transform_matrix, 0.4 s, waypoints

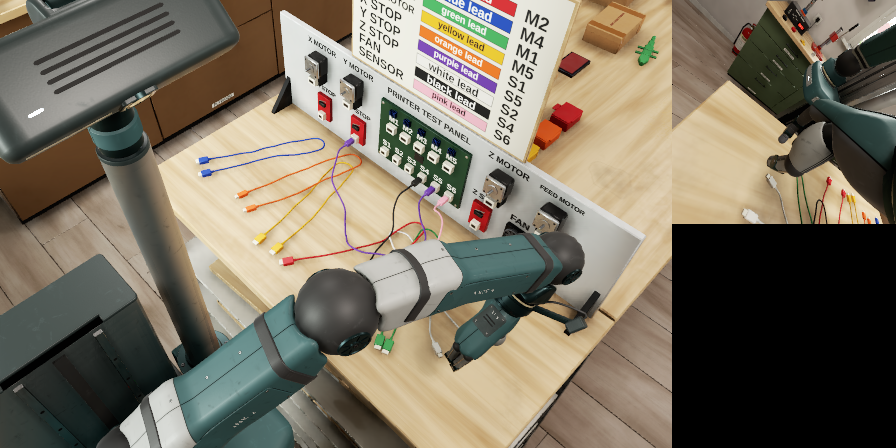R 236 482 96, -11 2 -99, -18 -98 0, 14, tips 15 27 125, 15 67 125, 6 43 74. Base. Camera 412 30 1009, -45 42 -78, 69 72 -1
matrix: 0.977 -0.181 -0.115 0.236 -0.180 -0.984 0.017 0.482 -0.116 0.004 -0.993 0.096; gripper: 0.014; thumb: 0.015 0.027 0.125; index: 0.015 0.067 0.125; middle: 0.006 0.043 0.074
base: 0.000 0.000 0.000

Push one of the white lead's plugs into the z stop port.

matrix: 0.977 -0.180 -0.112 0.234 -0.179 -0.984 0.017 0.482 -0.113 0.004 -0.994 0.097; gripper: 0.013; thumb: 0.015 0.026 0.125; index: 0.015 0.067 0.126
base: -0.062 0.000 0.000
